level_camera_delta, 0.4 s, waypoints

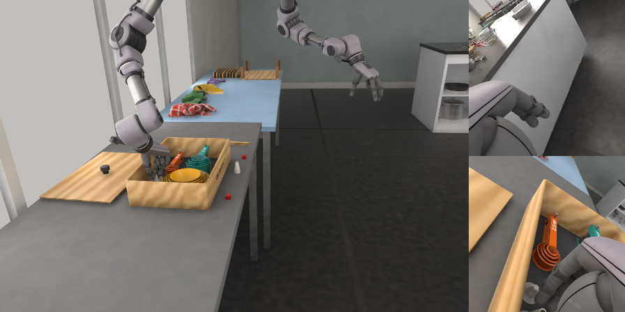R -288 517 1112, -1 100 3, 40 -2 92, 14, tips 15 31 125, 22 60 126, 5 60 125, -12 41 59, -27 39 54. L 522 362 1470, 0 100 0, -65 0 76, 96, tips 15 10 123, 26 -104 125, 5 -104 125, -11 -40 66, -27 -38 59. Base. Camera 573, -1 38 92, 100 4 0

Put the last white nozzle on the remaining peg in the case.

R540442516500501500513t500494499i501508499m500507500r500499506l500499504 L500500500t500500500i500500500m500501500r500500500l500500500 B500500500
